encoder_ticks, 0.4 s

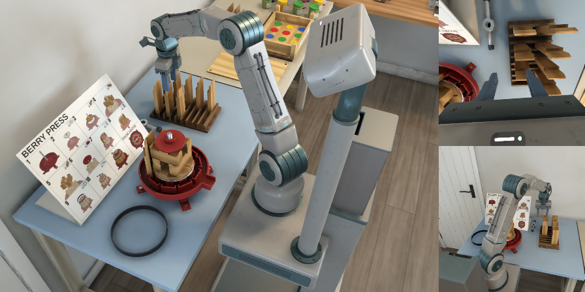R joints 31 28 9 89 -4 63 -26, 551 -222 200, 1 0 -100, 8 -100 0, 53. Torso joints 457. Base. Camera -96 795 1146, 28 -62 -73, -91 -40 0
2398,2362,2149,3066,1999,2766,1756,53,457,0,0,2048

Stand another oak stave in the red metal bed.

2422,2378,2135,3066,2002,2746,1745,53,457,0,0,2048
